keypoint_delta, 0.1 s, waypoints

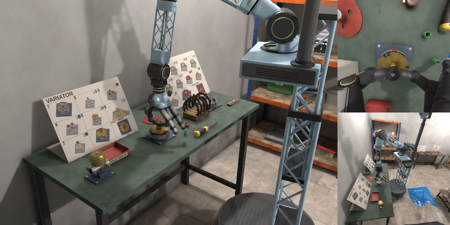R -46 760 1513, 0 100 0, 80 0 -60, 28, tips 0 -28 158, 30 122 159, 0 23 160, -30 123 159. Camera 832, 0 42 91, 100 0 0

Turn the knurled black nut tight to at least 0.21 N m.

R499499499531500503469500497t500508497i500490508m500490496r500489509
